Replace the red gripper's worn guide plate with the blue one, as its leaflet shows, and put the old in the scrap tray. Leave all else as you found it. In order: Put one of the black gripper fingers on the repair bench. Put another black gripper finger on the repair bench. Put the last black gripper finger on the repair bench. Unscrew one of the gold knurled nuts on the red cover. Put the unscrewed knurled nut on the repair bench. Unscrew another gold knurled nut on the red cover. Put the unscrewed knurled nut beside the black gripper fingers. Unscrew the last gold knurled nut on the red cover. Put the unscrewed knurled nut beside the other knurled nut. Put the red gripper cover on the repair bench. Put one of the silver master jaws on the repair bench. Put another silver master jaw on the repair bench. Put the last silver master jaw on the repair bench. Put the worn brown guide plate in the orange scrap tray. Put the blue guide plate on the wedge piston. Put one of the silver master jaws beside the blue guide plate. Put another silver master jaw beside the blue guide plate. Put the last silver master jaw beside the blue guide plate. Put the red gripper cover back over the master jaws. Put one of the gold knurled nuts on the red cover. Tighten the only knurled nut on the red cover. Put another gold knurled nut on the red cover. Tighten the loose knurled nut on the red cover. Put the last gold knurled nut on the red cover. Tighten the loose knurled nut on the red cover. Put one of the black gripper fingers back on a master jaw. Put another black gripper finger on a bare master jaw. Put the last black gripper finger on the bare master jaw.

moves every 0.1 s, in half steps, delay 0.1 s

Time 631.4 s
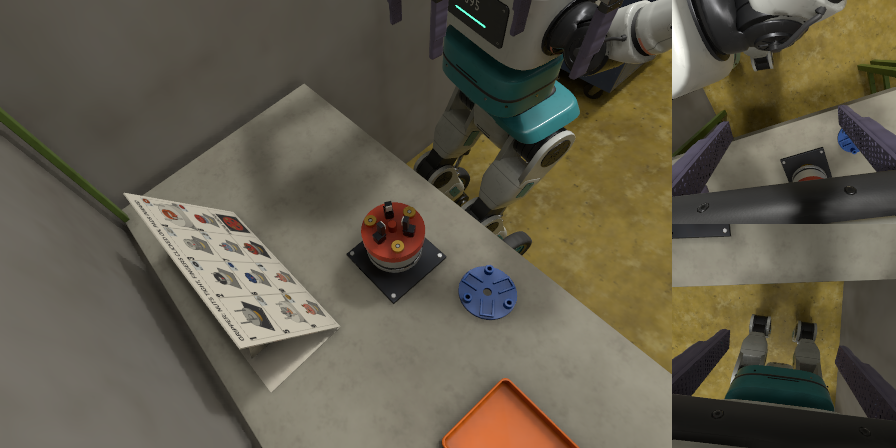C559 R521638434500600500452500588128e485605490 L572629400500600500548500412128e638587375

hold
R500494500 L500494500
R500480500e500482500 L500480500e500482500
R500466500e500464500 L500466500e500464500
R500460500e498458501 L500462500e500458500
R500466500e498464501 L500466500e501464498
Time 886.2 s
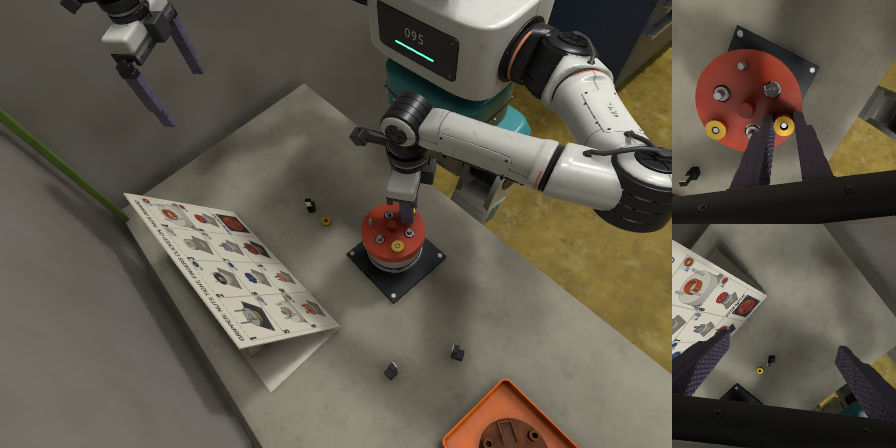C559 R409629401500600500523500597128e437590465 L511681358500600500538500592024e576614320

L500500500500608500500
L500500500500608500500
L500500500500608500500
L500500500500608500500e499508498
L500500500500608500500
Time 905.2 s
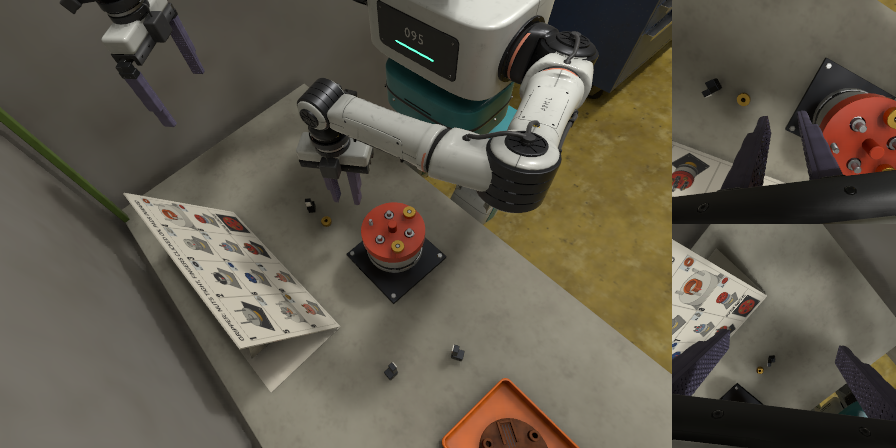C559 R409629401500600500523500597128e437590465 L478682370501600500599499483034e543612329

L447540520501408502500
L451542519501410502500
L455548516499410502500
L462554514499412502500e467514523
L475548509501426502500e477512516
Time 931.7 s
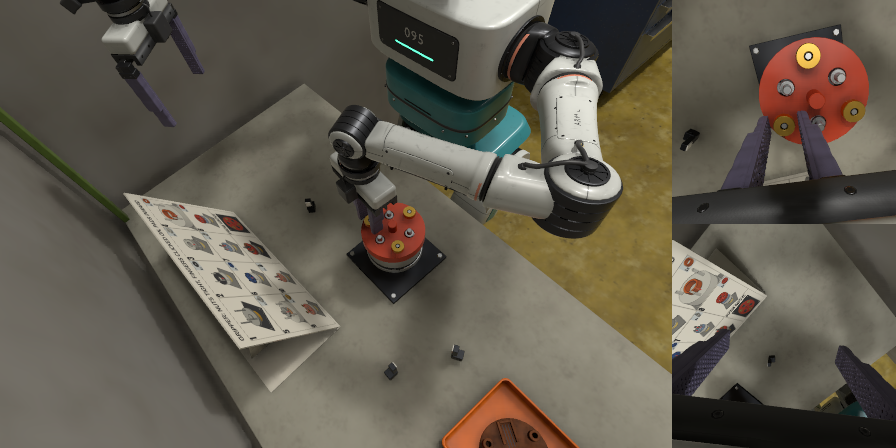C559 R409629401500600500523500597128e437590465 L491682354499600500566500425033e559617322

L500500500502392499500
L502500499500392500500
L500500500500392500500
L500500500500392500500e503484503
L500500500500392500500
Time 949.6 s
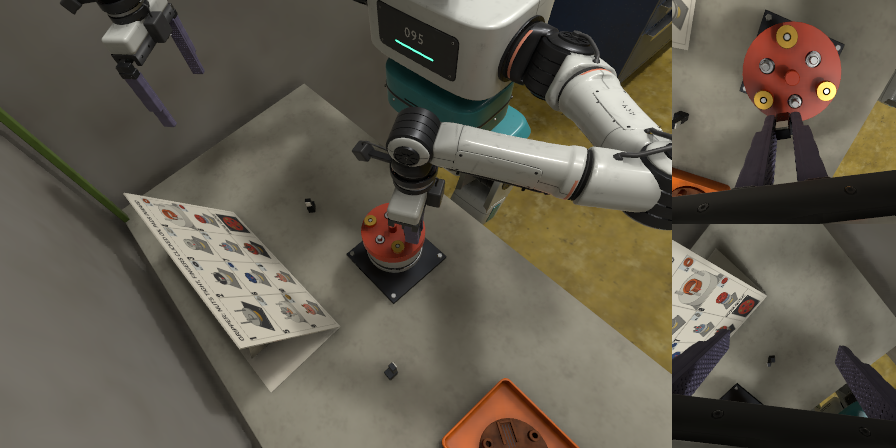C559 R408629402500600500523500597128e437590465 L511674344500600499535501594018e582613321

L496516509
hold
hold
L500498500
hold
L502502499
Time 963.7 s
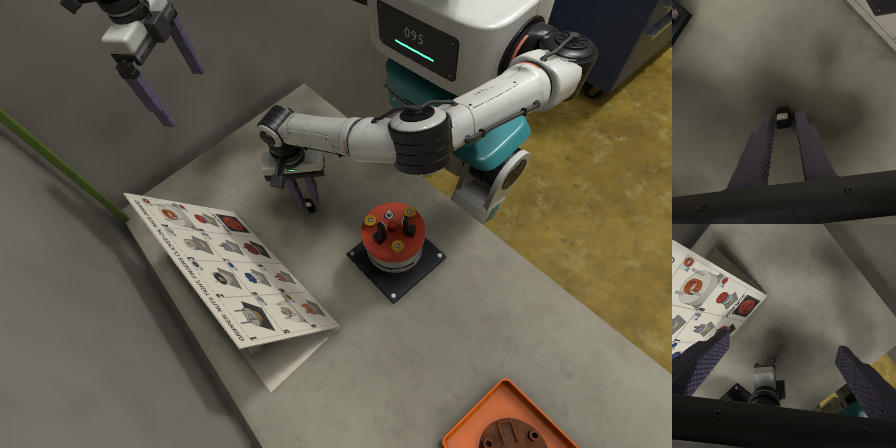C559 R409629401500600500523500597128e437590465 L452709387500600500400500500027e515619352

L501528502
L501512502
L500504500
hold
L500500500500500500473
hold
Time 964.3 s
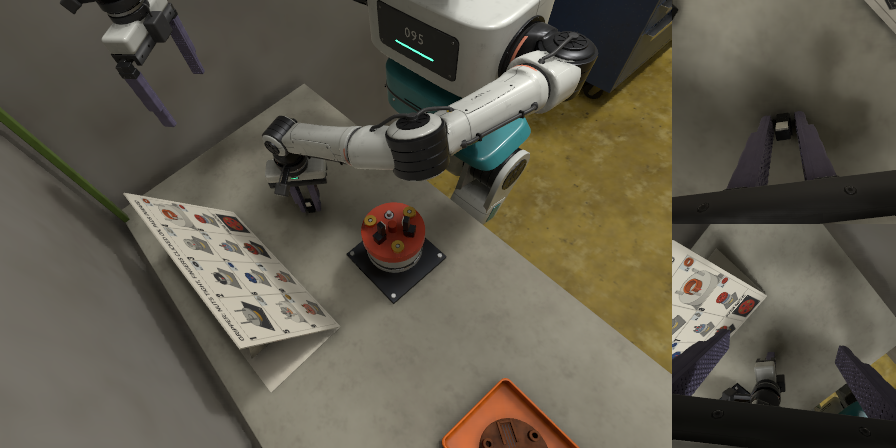C559 R409629401500600500523500597128e437590465 L452715387500600500400500500027e514623352

hold
hold
hold
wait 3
L502484499
L505466497500498500500
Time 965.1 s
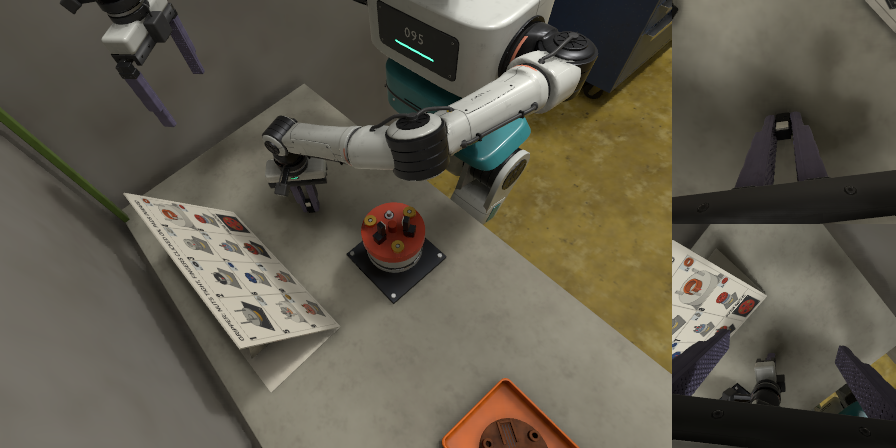C559 R409629401500600500523500597128e437590465 L452715387500600500400500500018e514623352

L521450486500496500500
L539440475499496498500
L555432466499494498500
L566430460499492498500
L571432456501494498500
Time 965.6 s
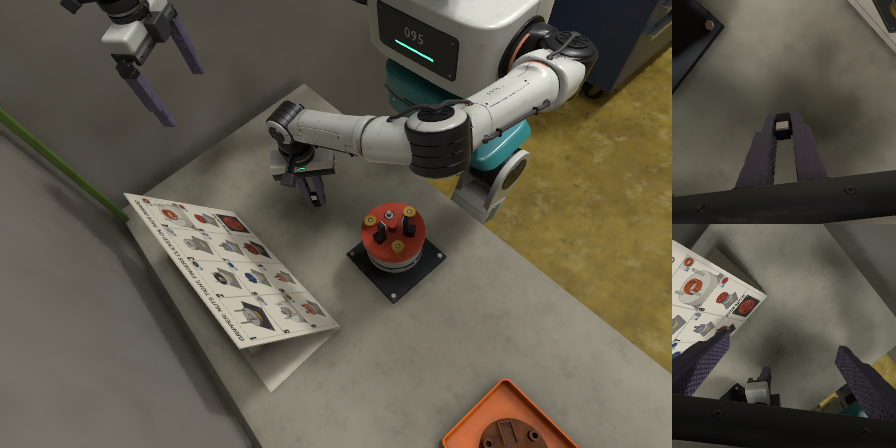C559 R409629401500600500523500597128e437590465 L459703383500600500400500497018e522613345

L575436455501494498500
L575438455499492498500
L577440454499492498500
L578444452499494498500
L580448451501494498500e592478471
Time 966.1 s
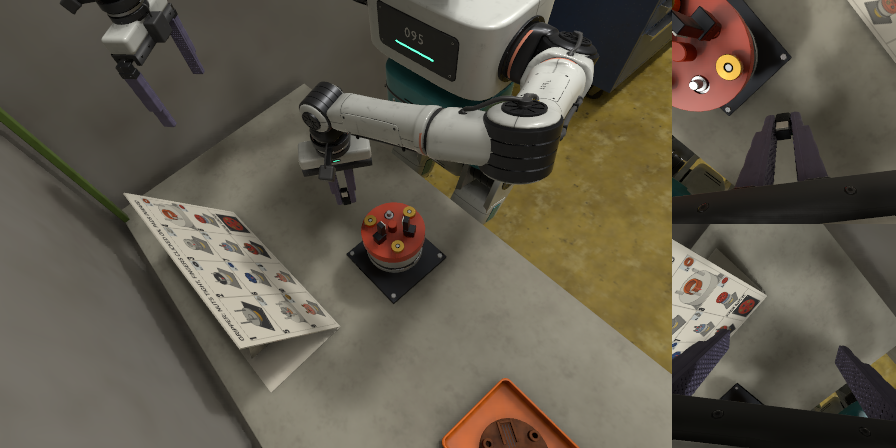C559 R409629401500600500523500597128e437590465 L479684372499600500400499490018e545602332

L578460452501494498500e587484479
L570476458499494498500
L546498471499496498500
L525516485
L511516493499498498500
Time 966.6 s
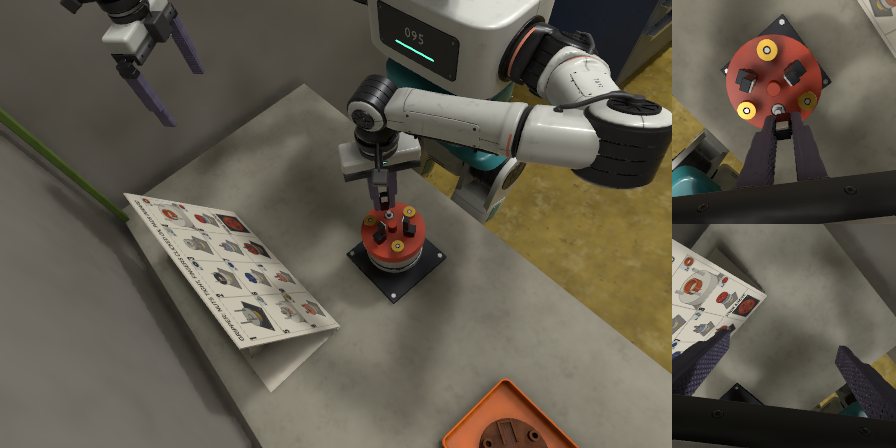C559 R409629401500600500523500597128e437590465 L499674360499600500401499485018e567600326

hold
hold
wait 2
L498502501
L498506501
L500510500
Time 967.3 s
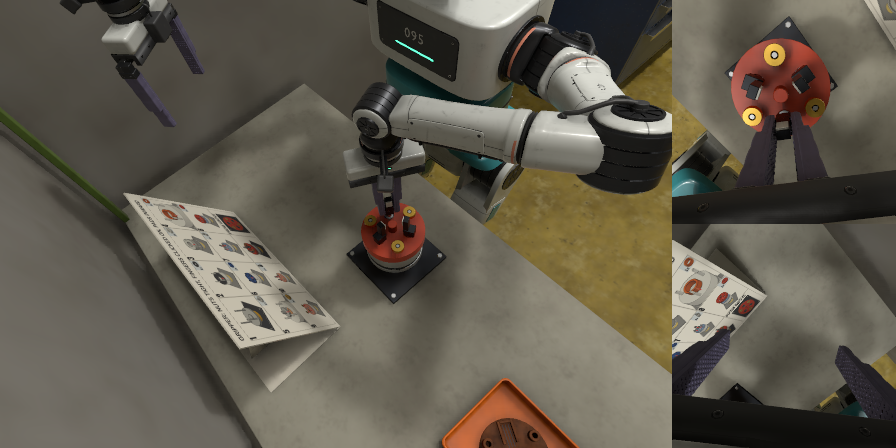C559 R409629401500600500523500597128e437590465 L501676358500600500401500484018e568601326

L500510500
L500510500
L500510500
L500510500
L500510500
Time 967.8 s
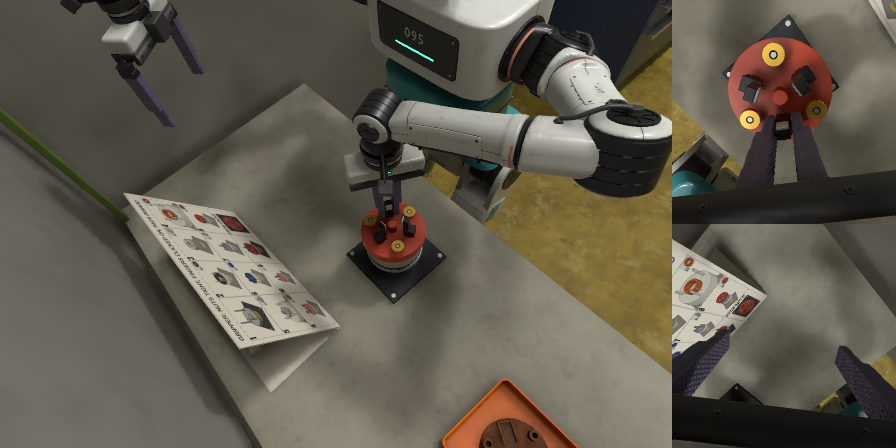C559 R409629401500600500523500597128e437590465 L501679358500600500401500484018e568602325

L500510500
L500508500
L500502500
L500498500
hold
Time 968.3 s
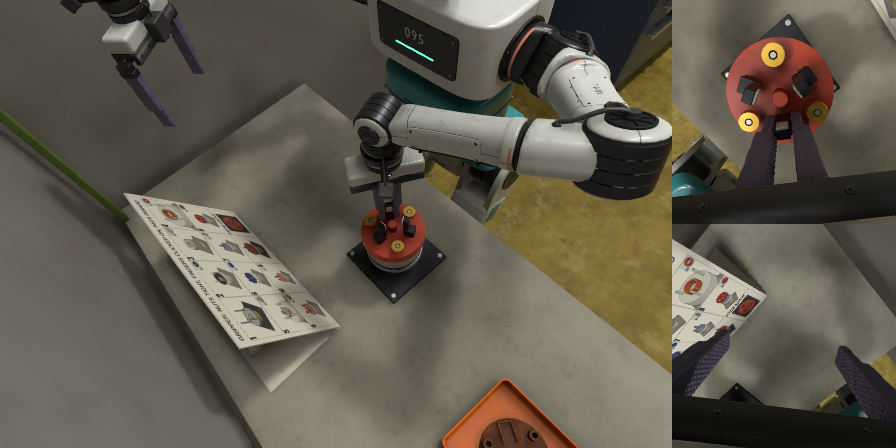C559 R409629401500600500523500597128e437590465 L501681358500600500401500484018e567603325

hold
hold
L500498500500500500515
L500498500500500500509
hold
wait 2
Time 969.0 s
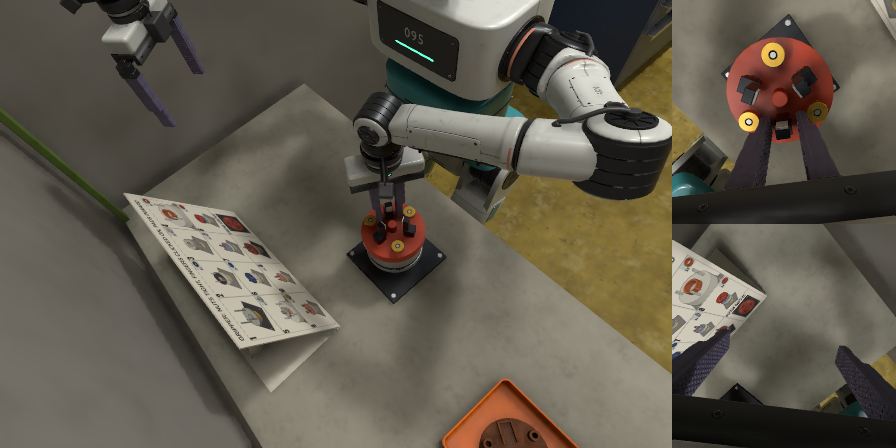C559 R409629401500600500523500597128e437590465 L501681358500600500401500484033e567603325

hold
L500494500
L500480500
L500462500
L500446500
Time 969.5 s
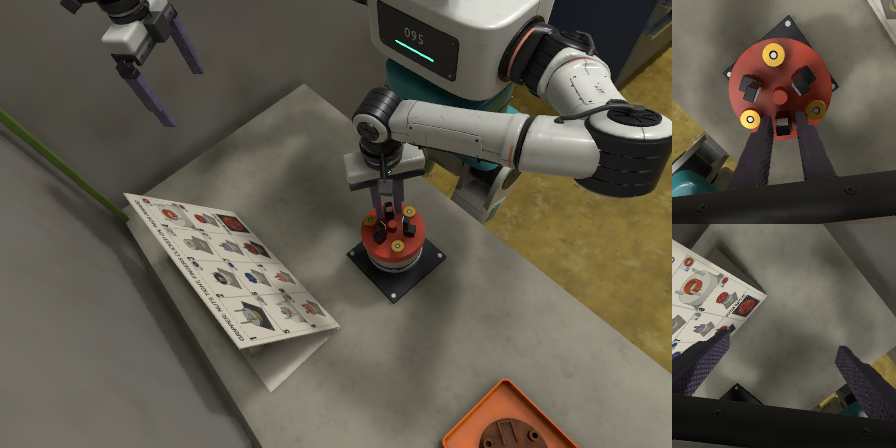C559 R409629401500600500523500597128e437590465 L501677358500600500401500484027e568602325

L500444500
L499452498
L500454494500500500540
L503448487500500500540
L504450482499500498540
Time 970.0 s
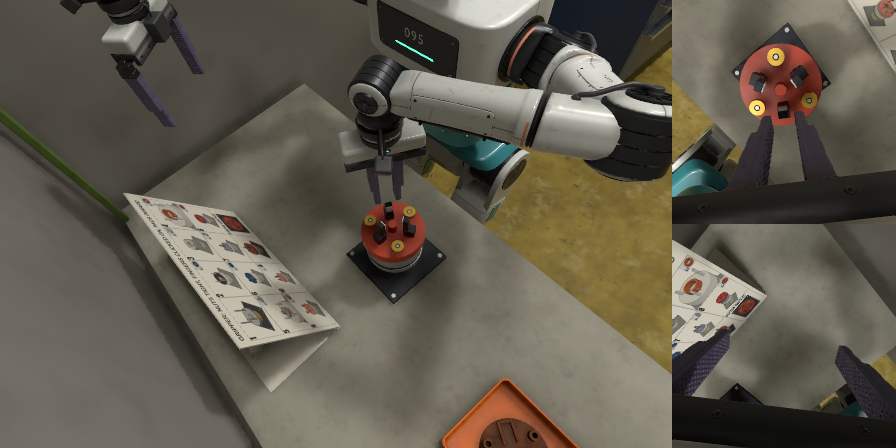C559 R409629401500600500523500597128e437590465 L501664358499600500401500484027e570597327

L502462485499500498540
L501478489500500500540
L501492496500500500537
hold
hold
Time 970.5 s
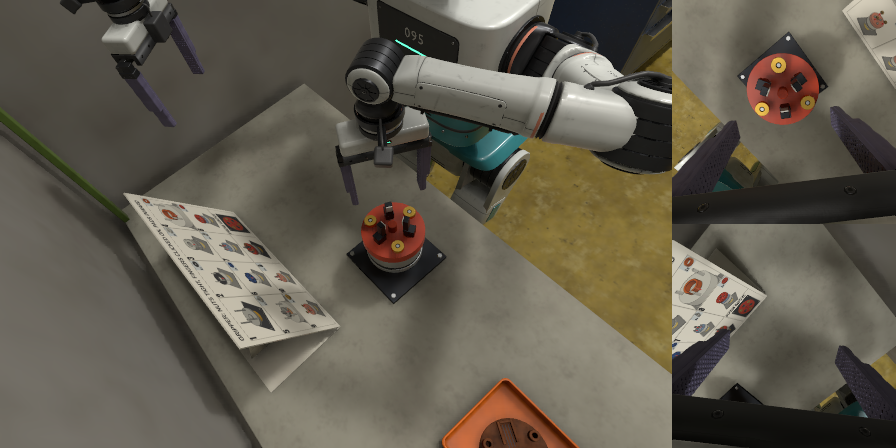C559 R409629401500600500523500597128e437590465 L502656355500600500401500484110e571595328

hold
hold
hold
hold
hold
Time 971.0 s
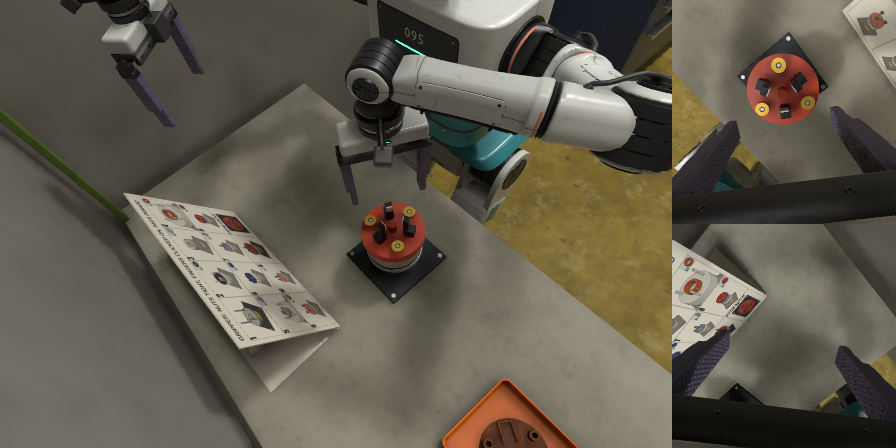C559 R409629401500600500523500597128e437590465 L502656355500600500401500484110e571595328

hold
hold
hold
hold
hold
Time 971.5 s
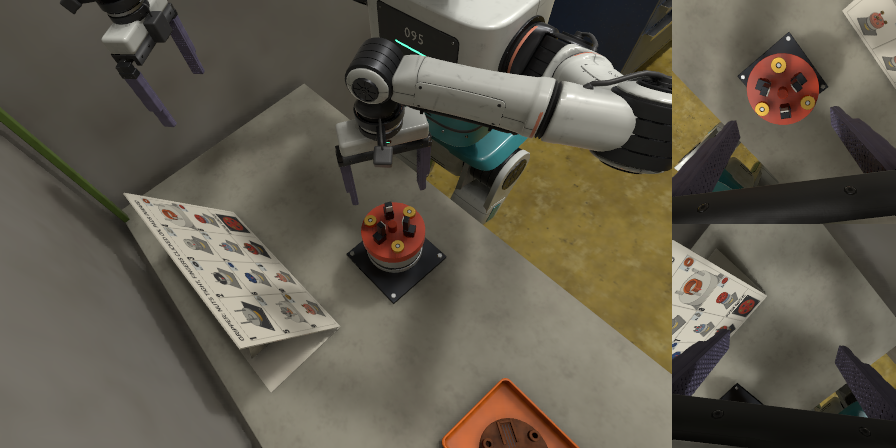C559 R409629401500600500523500597128e437590465 L502656355500600500401500484110e571595328

done
